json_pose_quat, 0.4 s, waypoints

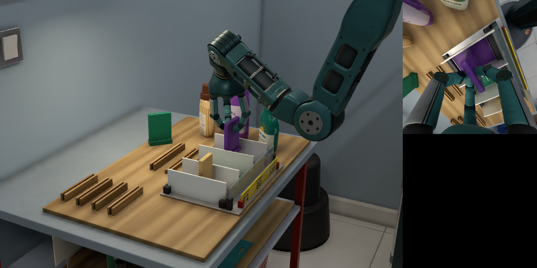R 335 -295 988, -8 -7 -99, 4 100 -7, 4, tips 0 -6 149, 17 10 152, -5 3 151. Base. Camera 490 1038 1519, -6 -92 -38, -100 6 0
{"arm": {"position": [0.335, -0.295, 0.988], "rotation": [0.041, -0.023, -0.998, 0.036], "gripper": 0.004, "thumb": [0.000, -0.006, 0.149], "index": [0.017, 0.010, 0.152], "middle": [-0.005, 0.003, 0.151]}, "base": [0.000, 0.000, 0.000]}

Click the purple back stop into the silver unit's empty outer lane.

{"arm": {"position": [0.335, -0.295, 0.980], "rotation": [0.037, -0.023, -0.998, 0.036], "gripper": 0.031, "thumb": [0.000, 0.018, 0.131], "index": [-0.019, -0.012, 0.122], "middle": [0.028, -0.016, 0.119]}}
